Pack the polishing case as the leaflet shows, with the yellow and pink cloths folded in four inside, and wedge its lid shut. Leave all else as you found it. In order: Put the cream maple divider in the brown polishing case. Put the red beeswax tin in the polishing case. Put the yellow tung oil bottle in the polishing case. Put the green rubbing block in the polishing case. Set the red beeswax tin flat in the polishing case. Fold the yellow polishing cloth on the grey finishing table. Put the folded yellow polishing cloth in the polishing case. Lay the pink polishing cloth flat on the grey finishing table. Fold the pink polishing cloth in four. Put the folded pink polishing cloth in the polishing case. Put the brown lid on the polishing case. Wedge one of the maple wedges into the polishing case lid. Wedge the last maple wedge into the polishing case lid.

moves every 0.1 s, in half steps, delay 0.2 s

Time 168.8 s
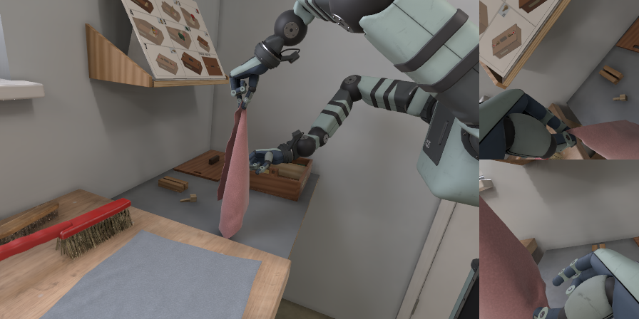C519 R517570443451542424416500555020t513517605i513562605m506536562r492534556e603508497 L504522422500600500592500461000t513465605i514456606m505462553r492464547e540473351

R507498505
R517496522
R526494536
R530494540
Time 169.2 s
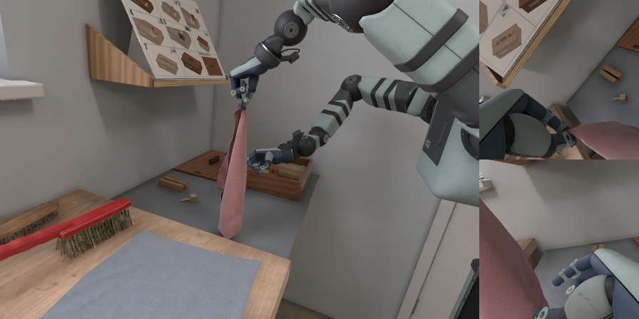C519 R518570445451542424416500555019t513517605i513562605m506536562r492534556e605507498 L504522422500600500592500461000t513465605i514456606m505462553r492464547e540473351

R530496540
R527496537
R522496528
R513498513
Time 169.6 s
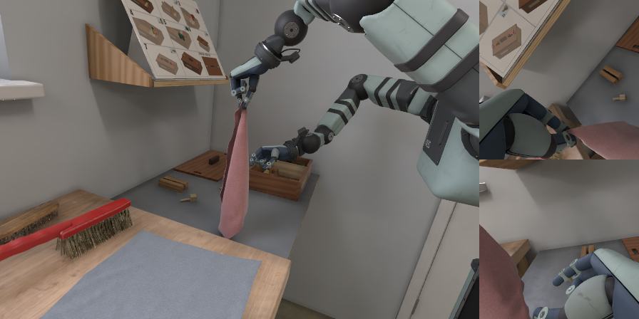C519 R524569454450542424416500555019t513517605i513562605m506536562r492534556e613506502 L504522422500600500592500461000t513465605i514456606m505462553r492464547e540473351

hold
hold
hold
hold
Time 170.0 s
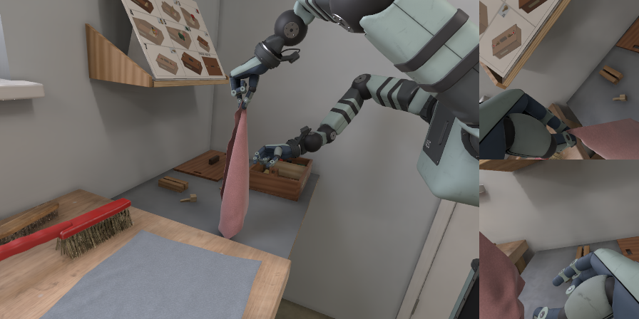C519 R525569456451542424416500554019t513517605i513562605m506536562r492534556e615506503 L504522422500600500592500461000t513465605i514456606m505462553r492464547e540473351

hold
hold
hold
hold
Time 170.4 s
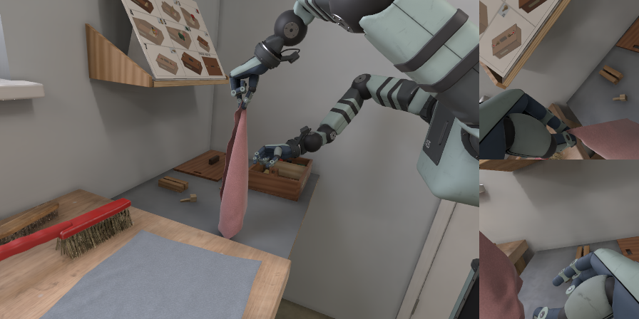C519 R525569456451542424416500554019t513517605i513562605m506536562r492534556e615506503 L504522422500600499592500461000t513465605i514456606m505462553r492464547e540473351

hold
hold
hold
hold
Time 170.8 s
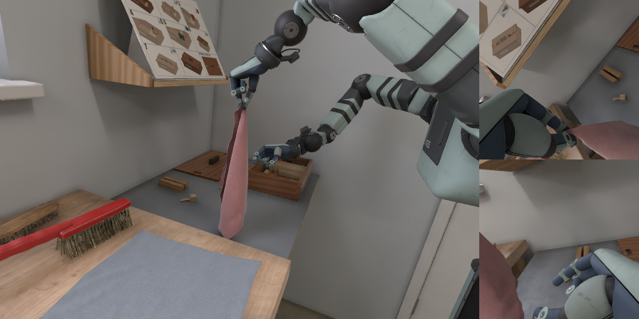C519 R525569456451542424416500554019t513517605i513562605m506536562r492534556e615506503 L504522422500600500592500461000t513465605i514456606m505462553r492464547e540473351

hold
hold
hold
hold
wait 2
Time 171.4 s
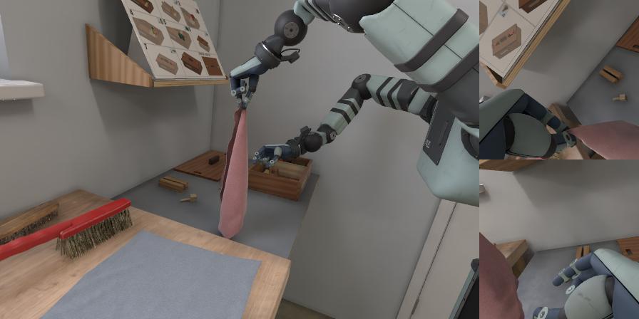C519 R525569456451542424416500554019t513517605i513562605m506536562r492534556e615506503 L504522422500600500592500461000t513465605i514456606m505462553r492464547e540473351

hold
hold
hold
hold
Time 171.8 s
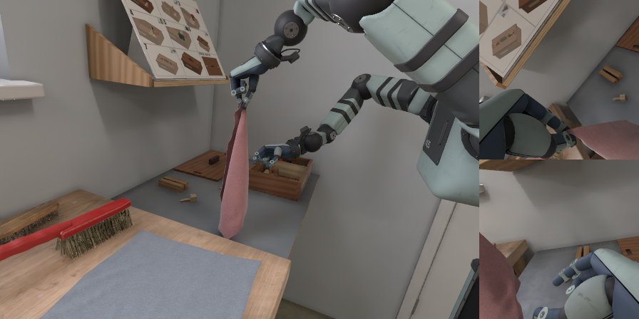C519 R525569456451542424416500554019t513517605i513562605m506536562r492534556e615506503 L504522422500600500592500461000t513465605i514456606m505462553r492464547e540473351

hold
hold
hold
hold
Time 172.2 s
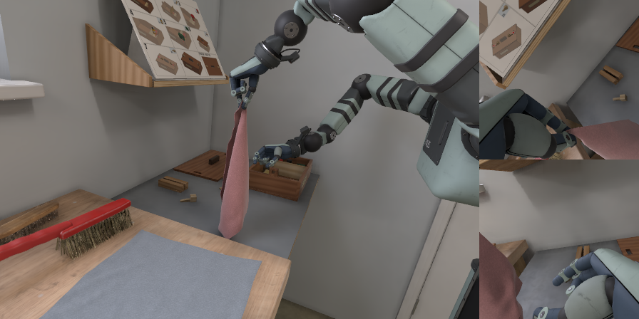C519 R525569456451542424416500554019t513517605i513562605m506536562r492534556e615506503 L504522422500600500592500461000t513465605i514456606m505462553r492464547e540473351

L502498496501510502500e500496490
R502498499 L502496496501518502500e502490480
L502494496500524500500e505488478
L502494496500526500500e505488478
